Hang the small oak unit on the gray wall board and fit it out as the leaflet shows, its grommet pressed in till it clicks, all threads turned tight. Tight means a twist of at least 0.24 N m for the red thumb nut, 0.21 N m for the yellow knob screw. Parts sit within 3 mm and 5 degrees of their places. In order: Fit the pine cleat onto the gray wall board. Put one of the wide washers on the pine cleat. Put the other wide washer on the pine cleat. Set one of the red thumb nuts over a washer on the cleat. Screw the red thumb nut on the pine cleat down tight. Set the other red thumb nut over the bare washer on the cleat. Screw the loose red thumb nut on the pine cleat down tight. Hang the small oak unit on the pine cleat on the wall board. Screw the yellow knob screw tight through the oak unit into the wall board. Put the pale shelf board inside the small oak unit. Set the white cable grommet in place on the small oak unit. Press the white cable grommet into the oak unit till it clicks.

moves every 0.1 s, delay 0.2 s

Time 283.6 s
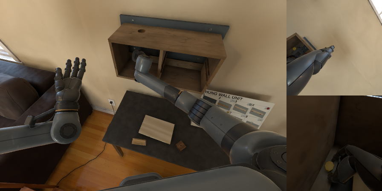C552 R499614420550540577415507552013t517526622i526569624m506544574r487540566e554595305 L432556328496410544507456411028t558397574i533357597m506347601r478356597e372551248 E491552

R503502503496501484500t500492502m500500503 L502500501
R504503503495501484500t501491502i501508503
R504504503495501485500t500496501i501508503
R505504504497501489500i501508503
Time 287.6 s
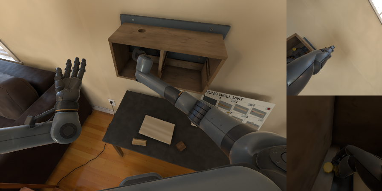C552 R498612420544543578415492552000t516553616i524557622m506545563r486543557e555597302 L432556328496410544507456411028t558397574i533357597m506347601r478356597e372551247 E491552

R506504498 L503499500
Rt503510495
Rt503509494
Rt502499499i499486494m500500502r500499502
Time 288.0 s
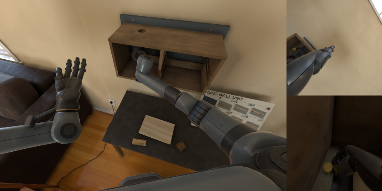C552 R498612420544543578415492552000t516554616i524558623m506545563r486543557e555597302 L433556328496410544507456411028t558397574i533357597m506347601r478356597e372551248 E491552

Rt499479505i500504501m500500505r500498506
Rt500465507i502517503m500497508r500499507
Rt501465506i502519502m500499509
R504505500t500466505i501516502m500500507r500499505 L501500500
R502503503t503481501i501513500m500501504
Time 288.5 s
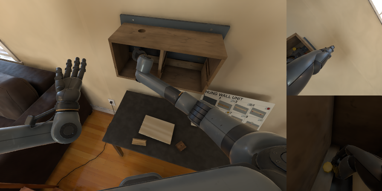C552 R498612420544543578415492552000t513537620i525564625m506543570r487541563e555598302 L433556328496410544507456411028t558397574i533357597m506347601r478356597e372551248 E491552

Rt501496501
R500502504t501504500i501511500
R499502504 L499501501
Rt500504501
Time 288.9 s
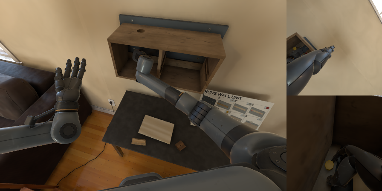C552 R499613419544544578415493552028t517513623i526572624m506544575r487540567e555598303 L432555328496410544507456411028t558397574i533357597m506347601r478356597e371551248 E491552

hold
R501500503i501509501
Rt500501500
R502500504i501509501 L501500502
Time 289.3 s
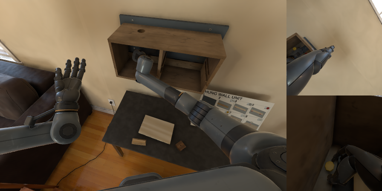C552 R498613419544544578415493552024t517518624i526574624m506544575r487540567e555598302 L432556328496410544507456411028t558397574i533357597m506347601r478356597e371551248 E491552

L501500502
Rt500503500i500504501
Rt500505500i500498501
hold
Ri500497501
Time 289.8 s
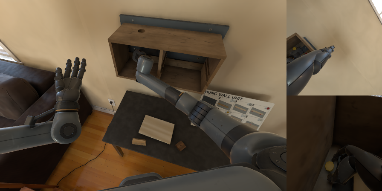C552 R499613420544544578415493552023t517519624i526574624m506544575r487540567e555598303 L432555328496410544507456411028t558397574i533357597m506347601r478356597e371551248 E491552

Rt501506499i500496499m500500499
R504500503t501513497i499490497m500500497r500500497
Rt500501500i500499500m500500501r500500501
R502500502t500498500m500500501r500500501
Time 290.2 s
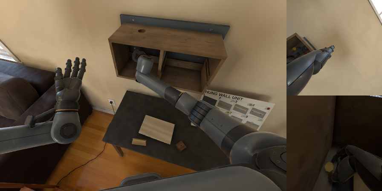C552 R499613420544544578415493552016t517524624i526569624m506544574r487540567e555598302 L432556328496410544507456411028t558397574i533357597m506347601r478356597e372551248 E491552

Rt500496501i500504502
R501501502i500504502
R501501502i500505501
R501501503500500498500i500506501
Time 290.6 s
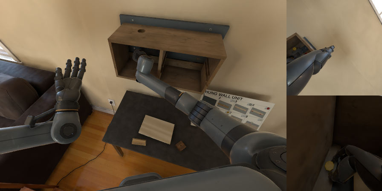C552 R499613420545544578415493552015t517523624i525567624m506544575r487540567e555598302 L432556328496410544507456411028t558397574i533357597m506347601r478356597e372551248 E491552

R496502505499497490500i501506501
R492504507498495483500i501507502
R494506507498496487500
R500508504i501510502
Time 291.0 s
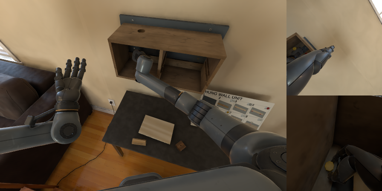C552 R497613420546540579413502550016t517522624i525566624m506544575r487540567e553595305 L432555328497410544507456411028t558397574i533357597m506347601r478356597e371551248 E491552

R514508501t501504499i501511501
R525506498i501510501
R522502500
R513498503
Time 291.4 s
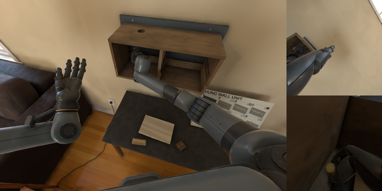C552 R499615420547538580412509547020t516522624i526573625m506544575r487540567e558596304 L433556328496410544507456411028t558397574i533357597m506347601r478356597e372551248 E491552

R509492505t500499500i500497500
R507486506i499493500
R507481506i499490499 L502500502
R506477507i499488499
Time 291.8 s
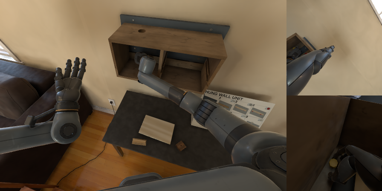C552 R503614418546539580412510546023t517523623i527581626m506544575r487540567e560596303 L433556328496410544507456411028t558397574i533357597m506347601r478356597e372551248 E491552

R493487510i499486498
R480501513i499489499
R481506511i499495499
R489506506i500503501 L498502502
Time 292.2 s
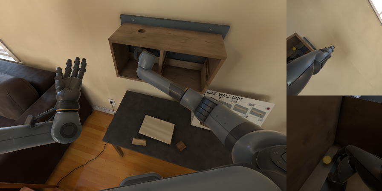C552 R499609420547538580412510547016t517523623i525566624m506544575r487540567e554593307 L433555328497410544507456410028t558397574i533357597m506347601r478356597e371551249 E491552

R499509502i501508502
R503511500i501510503 L500500499
R504512501i501511503 L501499500
R505513501i501511503
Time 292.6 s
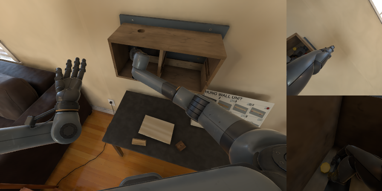C552 R496612421547538580413510548014t516522623i525562623m506544575r487540567e552594306 L432556328496410544507456411028t558397574i533357597m506347601r478356597e372551248 E491552

R516511499i501511502
R526508497t505502501i501509502 L500501504
R523502500i501506501
R514497503t501501500i500502500
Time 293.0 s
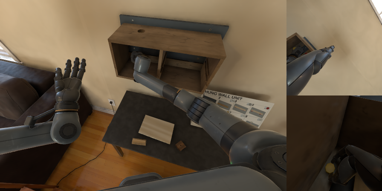C552 R499615420547538580412509547020t516521623i526572625m506544575r487540567e557597304 L432556328496410544507456411028t558397574i533357597m506347601r478356597e372551248 E491552

R509492505i500497500
R507486506t499500500i499493500 L502501502
R508480506t499500500i499490500
R509476506i499488499
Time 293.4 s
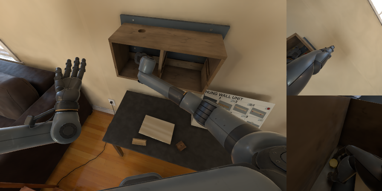C552 R502614418546539580412510546023t518523624i527580626m506544575r487540567e560596303 L432555328496410544507456411028t558397574i533357597m506347601r478356597e372551248 E491552

R510482506i499486498 L503499500
Ri499487498
Ri499492498
R502502504 L500501502
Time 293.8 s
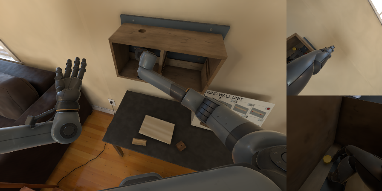C552 R503608419546538580412510546017t517523624i526570625m506544575r487540567e561595305 L433556328496410544507456410028t558397574i533357597m506347601r478356597e372551249 E491552

R498503504i500499500
R485505507i500502501 L500500500
R473508509i500505502 L500500500
R477508508i501510503
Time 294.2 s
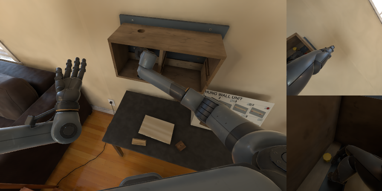C552 R502608420547538580413509548012t517523624i525560622m506544575r487540567e557594305 L432556328496410544507456411028t558397574i533357597m506347601r478356597e372551248 E491552

R490506505i501511503
R501508502i501513503
R506512501i501514503
R507514502i501513502
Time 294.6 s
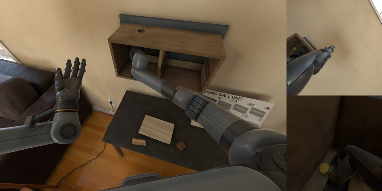C552 R495611421548538579413510548013t517523624i525562623m506544575r487540567e552593306 L432556328496410544507456411028t558397574i533357597m506347601r478356597e372551248 E491552

R508514502i501511501
R518513500t504498500i501510501 L500501504
R528510498t507499501e526505494
R524504500e520502497
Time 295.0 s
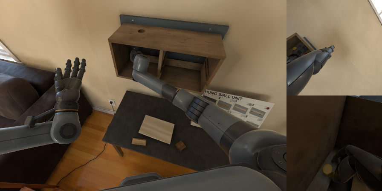C552 R497614421547537580412509547019t512522623i526573625m506544575r487540567e554596305 L432556328496410544507456410028t558397574i533357597m506347601r478356597e372551249 E491552

R515498503t501501500i500498500
R510492506i499493500 L502500501
R507486507t498500500i499490500
R507481507t499500500i499488499
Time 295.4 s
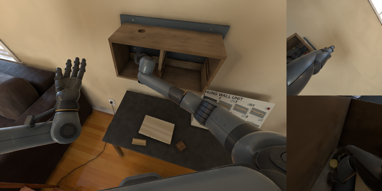C552 R502615418546538580412509546023t518523624i527582626m506544575r487540567e560596304 L432555328496410544507456410028t558397574i533357597m506347601r478356597e371551248 E491552

R506478507i499486499
R494487510i499486498
R481500513i499488499
R482505511 L501501503
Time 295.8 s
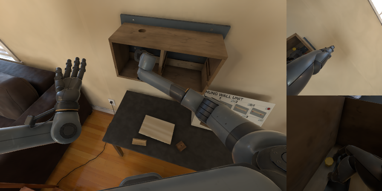C552 R502609419546538580412510546019t517523624i526572625m506544575r487540567e559594305 L433555328496410544507456410028t558397574i533357597m506347601r478356597e372551248 E491552

R490506506i500503501 L498502503
R499509502i501508502
R503511500i501511503
R504513501i501512503 L501499500
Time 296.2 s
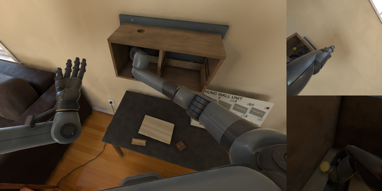C552 R495611421547538580413510548011t517523624i525558622m506544575r487540567e552593306 L432556328496410544507456411028t558397574i533357597m506347601r478356597e372551248 E491552

R505513501i501512502
R509510501i501512502
R513507501t506501500i501511501
R512504502i501508501 L501501504
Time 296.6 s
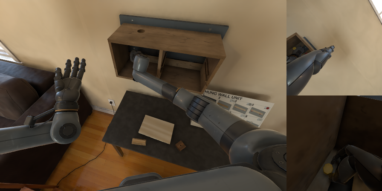C552 R496614421547537580412509547018t512521623i525567624m506544575r487540567e553595306 L432555328496410544507456410028t558397574i533357597m506347601r478356597e371551249 E491552

R509504503t505503500
L502500502
Rt500501500i500502501
R505502505500501499500t499499500i500503501
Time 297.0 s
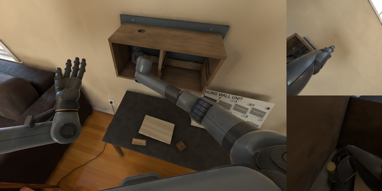C552 R499615420547538580412509547020t519522624i526574625m506544575r487540567e556595305 L432555328496410544507456410028t558397574i533357597m506347601r478356597e371551248 E491552

R505502505498502494500t498498500
R504501506496504489500
R504501506496504487500i500502501
R504502506496504486500i500502500 L501501503
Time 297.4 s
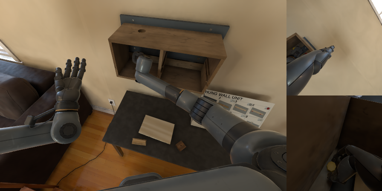C552 R498614420549536579413515547021t518521624i526574625m506544575r487540567e554594306 L432555328496410544507456410028t558397574i533357597m506347601r478356597e372551249 E491552

R505503506496504486500i500501500
R506502506496504488500
R506502506498503492500
Ri500501501
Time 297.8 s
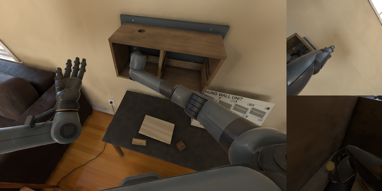C552 R498614420559530575420534549021t517521624i526574625m506544575r487540567e548590309 L433555328496410544507456411028t558397574i533357597m506347601r478356597e372551249 E491552

R507502505500502499500
Ri500501501
Rt500503500i500497500
R507502506t500505500i500493500
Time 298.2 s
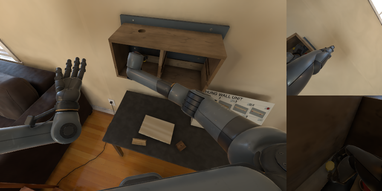C552 R498614420561529574422538549021t517521624i526573625m506544575r487540567e547589309 L433555328496410544507456410028t558397574i533357597m506347601r478356597e372551249 E491552

Rt500505500
R507501505t500505500i500493500
Rt500500499i500498500
Rt501511497i499487496m500500499r500500498
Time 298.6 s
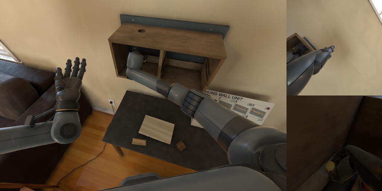C552 R498614420561529574422538549014t517525624i525568626m506544575r487540567e547589309 L433556328496410544507456411028t558397574i533357597m506347601r478356597e372551248 E491552

Rt502523493i498476491m500500497r500500497
Rt503531489i497468486
Rm500500497r500500497
Rt505529489m500500497r500500497
Rm500500497
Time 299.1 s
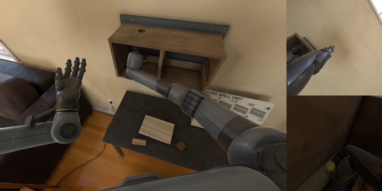C552 R498614420561529574422538550010t515528623i525566625m506544572r487540564e547589309 L432556328496410544507456411028t558397574i533357597m506347601r478356597e372551248 E491552

R507500504502501504500m500500497r500500497
R507499504503501510500m500500497r500500497
R507499504503501512500
R507499504504501512500t508527490m500500497r500501497
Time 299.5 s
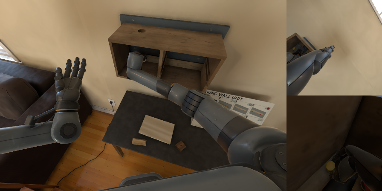C552 R498614420560531574420533551009t514529622i525567625m506544569r487540561e549590308 L433556328496410544507456411028t558397574i533357597m506347601r478356597e372551248 E491552

R507498504504501512500
R507499504504500512500m500500497
R507499504504500513500
R507499504504500513500t511525491i498469486m500501498r500501499
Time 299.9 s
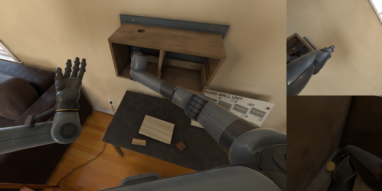C552 R498614420554538575416516552008t512531622i525566625m506544565r487541558e552594306 L432556328496410544507456411028t558397574i533357597m506347601r478356597e372551248 E491552

R506500504503500510500
R506500504502500506500
R506500504502500505500
R506502504502501505500
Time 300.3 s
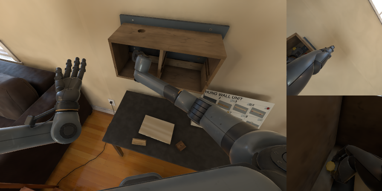C552 R499614420548542577415501552007t512531621i525566625m506545563r486542557e554596304 L432555328496410544507456411028t558397574i533357597m506347601r478356597e372551248 E491552

R506502503501501505500t511525491r500501500
R506503503501500504500
R505503504501500503500
hold
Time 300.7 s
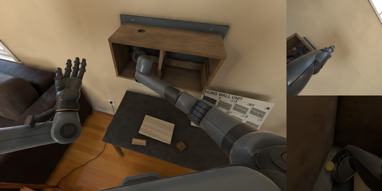C552 R499613420545544578415495553006t513532622i525565625m506545563r486543556e555597303 L432556328496410544507456411028t558397574i533357597m506347601r478356597e372551248 E491552

hold
Rt512524491
R501502502500500500500
hold
Rt512525491i497469485
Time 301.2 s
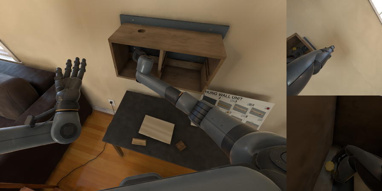C552 R499613420545544578415493553006t513532622i525565625m506545563r486543556e555597303 L432556328496410544507456411028t558397574i533357597m506347601r478356597e372551248 E491552

hold
R500501501500500500500
hold
hold
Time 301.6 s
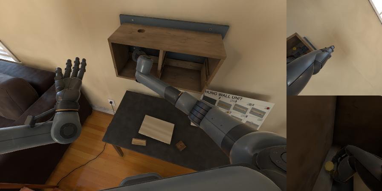C552 R498612420545543578415494553006t515531622i525563624m506545563r486543556e555597303 L432556328496410544507456411028t558397574i533357597m506347601r478356597e372551248 E491552

Rt509526490i498473487
Rt508524491i498474487
Rt504512496i499487495
Rt499500500i500501500
Rt500499500
Rt501499500i500501500
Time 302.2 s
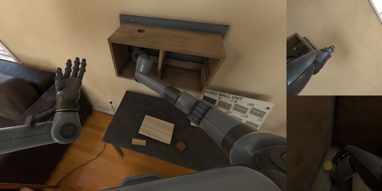C552 R498612420545543578415494553007t516530622i525563624m506545563r486543556e554597303 L432555328496410544507456411028t558397574i533357597m506347601r478356597e371551248 E491552

Rt501499500i500501500
Rt501498500i500503500
Rt502491500i501510500m500499505r500498504
Rt503489501i501512500m500498507r500499505
Rt503489501i501512501m500498508r500499505
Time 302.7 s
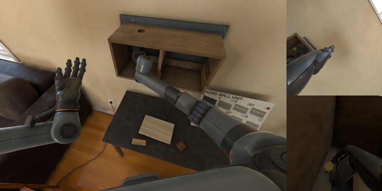C552 R498613420545543578415494553013t515525622i525566624m506545564r486543557e554597303 L432555328496410544507456411028t558397574i533357597m506347601r478356597e371551248 E491552

Rt501495501i501511501m500500506r500499505
Rt499500500i501510501m500501505r500499505
R502499502t499502500i501509501r500499504
hold
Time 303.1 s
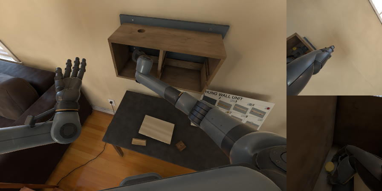C552 R498613419545543578415494552026t518516623i526574624m506543573r487541564e555597303 L432555328496410544507456411028t558397574i533357597m506347601r478356597e371551248 E491552

hold
R501499501
R500499493500501501500r500500501
R498498483
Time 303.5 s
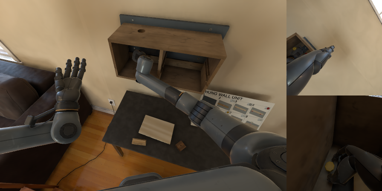C552 R498613419545544578415494552026t517518623i526577625m506544575r487541566e555598303 L432555328496410544507456411028t558397574i533357597m506347601r478356597e371551248 E491552

R494496471i500497500
R491493462i500494500
R488491455i500494500
R486491451i500496500
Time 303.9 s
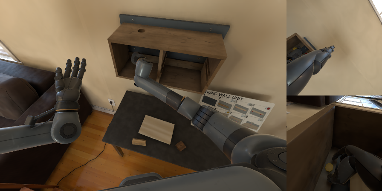C552 R496612407545544578415493553026t517518623i526578625m506544575r487541567e559603297 L432556328497410544507456411028t558397574i533357597m506347601r478356597e371551248 E491552

R486492449500500500500
R486492449
R486492448e501512484
R486492452
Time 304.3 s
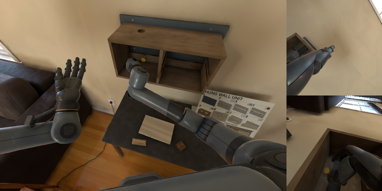C552 R490608385544544578415492552025t517518623i526574625m506544575r487541567e561609289 L432556328497410544507456411028t558397574i533357597m506347601r478356597e371551248 E491552

R491495470
hold
hold
hold
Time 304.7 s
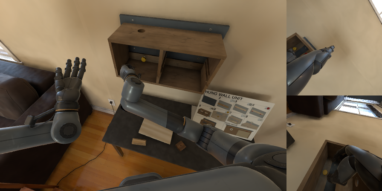C552 R486606372544544578415493552024t517518623i526574625m506544575r487541567e561612285 L432555328496410544507456411028t558397574i533357597m506347601r478356597e371551248 E491552

L500500500
R500499499
hold
R500499499
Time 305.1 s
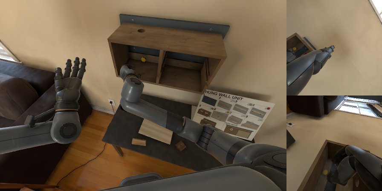C552 R486606372545544578415493553024t517518623i526574625m506544575r487541567e561612285 L432555328496410544507456411028t558397574i533357597m506347601r478356597e371551248 E491552

hold
hold
hold
R503504518498500492500
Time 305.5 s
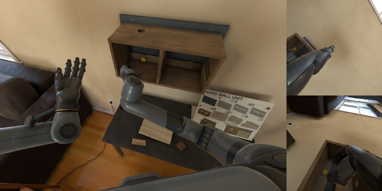C552 R486606372545544578415493553024t517518623i526574625m506544575r487541567e561612285 L432556328496410544507456411028t558397574i533357597m506347601r478356597e371551248 E491552

R507508536496500484500
R508510544495500482500
R509511544495500482500
R509509542495500482500
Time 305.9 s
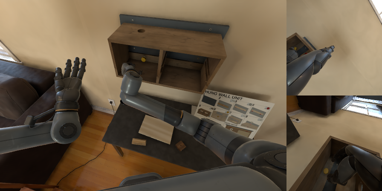C552 R489609385553539576416512553024t517518623i526574625m506544575r487541567e558607293 L432555328496410544507456411028t558397574i533357597m506347601r478356597e371551248 E491552

R508508540496499483500
R507508537497499487500
R508508533497500492500
R508508530498499496500
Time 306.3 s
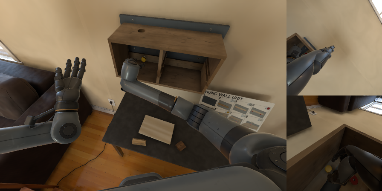C552 R493612402561529573422535552024t517518623i526574625m506544575r487541567e551598302 L432555328496410544507456411028t558397574i533357597m506347601r478356597e371551248 E491552

R506507524
R504504513
hold
R500499500
